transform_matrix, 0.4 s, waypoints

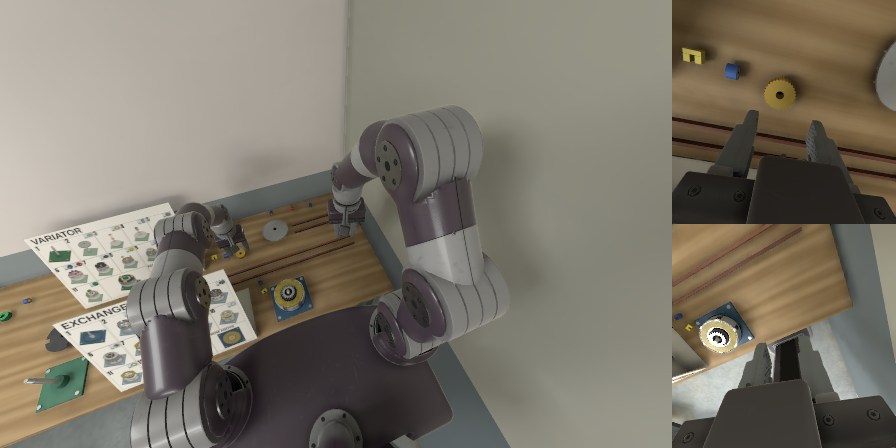R 365 -181 1164, 0 1 -100, -25 -97 -1, 31. L 572 181 921, -2 0 -100, 5 -100 0, 53. Base. Camera 12 -24 1755, 54 -20 -82, -34 -94 0
right matrix: 0.968 -0.251 0.000 0.365 -0.251 -0.968 0.007 -0.181 -0.002 -0.007 -1.000 1.164; gripper: 0.031
left matrix: 0.999 0.049 -0.016 0.572 0.049 -0.999 0.000 0.181 -0.016 -0.001 -1.000 0.921; gripper: 0.053
base: 0.000 0.000 0.000

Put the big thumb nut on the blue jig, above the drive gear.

right matrix: 0.968 -0.251 -0.001 0.365 -0.251 -0.968 0.007 -0.181 -0.003 -0.007 -1.000 1.164
left matrix: 1.000 0.026 -0.005 0.583 0.026 -1.000 0.005 0.189 -0.005 -0.005 -1.000 0.918
